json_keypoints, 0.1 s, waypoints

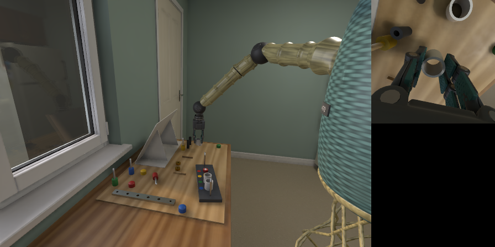R 741 -595 89, 0 0 -100, -92 -39 0, 35. Base. Camera 332 539 563, 39 -88 -28, -91 -41 1
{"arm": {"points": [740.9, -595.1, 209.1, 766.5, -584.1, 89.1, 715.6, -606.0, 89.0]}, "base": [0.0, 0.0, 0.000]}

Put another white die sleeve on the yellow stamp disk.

{"arm": {"points": [719.0, -552.4, 236.0, 727.9, -547.8, 116.0, 709.5, -555.8, 116.0]}, "base": [0.0, 0.0, -0.001]}
